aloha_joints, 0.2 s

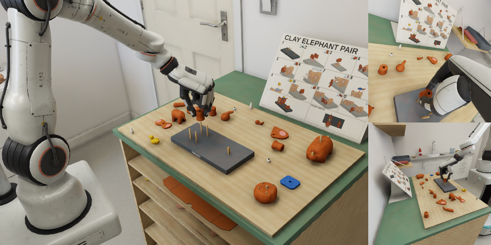R joints -27 13 117 -64 50 85, 594 147 119, 1 0 -100, 82 -58 0, 8, tips 26 45 177, 22 85 178, 9 64 89, -14 61 80, -31 59 72. Torso joints 486. Base. Camera 69 -781 730, 38 77 -52, 86 -50 -11
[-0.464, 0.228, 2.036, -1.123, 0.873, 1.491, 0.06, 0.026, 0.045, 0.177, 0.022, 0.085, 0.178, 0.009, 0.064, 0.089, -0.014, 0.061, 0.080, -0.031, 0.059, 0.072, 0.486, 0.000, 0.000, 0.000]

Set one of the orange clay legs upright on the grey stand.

[-0.467, 0.234, 2.032, -1.128, 0.884, 1.487, 0.00, 0.029, 0.077, 0.165, 0.027, 0.055, 0.166, 0.009, 0.064, 0.089, -0.015, 0.061, 0.079, -0.030, 0.059, 0.073, 0.486, 0.000, 0.000, 0.000]
